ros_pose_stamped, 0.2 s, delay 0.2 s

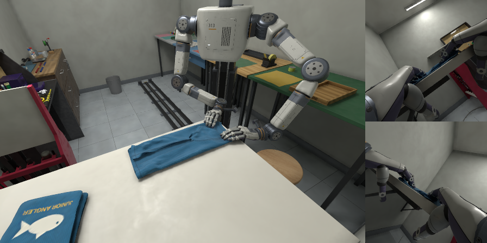R 435 74 770, 82 2 -57, 57 1 82, 95, tips 15 -8 124, 21 102 125, 4 102 125, -13 102 122, -28 99 105. L 504 170 770, 47 -67 -57, -33 47 -82, 94, tips 15 8 124, 21 -102 125, 4 -102 125, -13 -101 121, -28 -100 105. Base. Camera 1175 253 1362, -73 -36 -58, -41 91 -5
right_pose: {position: {x: 0.4353, y: 0.0743, z: 0.7696}, orientation: {x: 0.620, y: 0.632, z: 0.332, w: 0.325}}
right_gripper: {position: 0.0945}
right_thumb: {thumb_x: 0.0149, thumb_y: -0.0076, thumb_z: 0.1243}
right_index: {index_x: 0.0210, index_y: 0.1020, index_z: 0.1253}
right_middle: {middle_x: 0.0038, middle_y: 0.1019, middle_z: 0.1252}
right_ring: {ring_x: -0.0125, ring_y: 0.1016, ring_z: 0.1217}
right_little: {little_x: -0.0278, little_y: 0.0993, little_z: 0.1050}
left_pose: {position: {x: 0.5040, y: 0.1704, z: 0.7701}, orientation: {x: -0.266, y: 0.846, z: -0.441, w: 0.140}}
left_gripper: {position: 0.0942}
left_thumb: {thumb_x: 0.0148, thumb_y: 0.0076, thumb_z: 0.1243}
left_index: {index_x: 0.0211, index_y: -0.1015, index_z: 0.1250}
left_middle: {middle_x: 0.0036, middle_y: -0.1015, middle_z: 0.1253}
left_ring: {ring_x: -0.0126, ring_y: -0.1014, ring_z: 0.1212}
left_little: {little_x: -0.0277, little_y: -0.0998, little_z: 0.1048}
base: {forward: 0.0000, left: 0.0000, turn_left: 0.000}

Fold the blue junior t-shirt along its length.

right_pose: {position: {x: 0.4276, y: 0.0806, z: 0.7681}, orientation: {x: 0.620, y: 0.633, z: 0.331, w: 0.325}}
right_gripper: {position: 0.0929}
right_thumb: {thumb_x: 0.0149, thumb_y: -0.0074, thumb_z: 0.1243}
right_index: {index_x: 0.0209, index_y: 0.1011, index_z: 0.1256}
right_middle: {middle_x: 0.0038, middle_y: 0.1014, middle_z: 0.1253}
right_ring: {ring_x: -0.0125, ring_y: 0.1017, ring_z: 0.1217}
right_little: {little_x: -0.0275, little_y: 0.1009, little_z: 0.1041}
left_pose: {position: {x: 0.4968, y: 0.1764, z: 0.7686}, orientation: {x: -0.266, y: 0.846, z: -0.441, w: 0.139}}
left_gripper: {position: 0.0935}
left_thumb: {thumb_x: 0.0148, thumb_y: 0.0075, thumb_z: 0.1243}
left_index: {index_x: 0.0210, index_y: -0.1010, index_z: 0.1251}
left_middle: {middle_x: 0.0046, middle_y: -0.1005, middle_z: 0.1253}
left_ring: {ring_x: -0.0126, ring_y: -0.1015, ring_z: 0.1212}
left_little: {little_x: -0.0279, little_y: -0.1012, little_z: 0.1044}
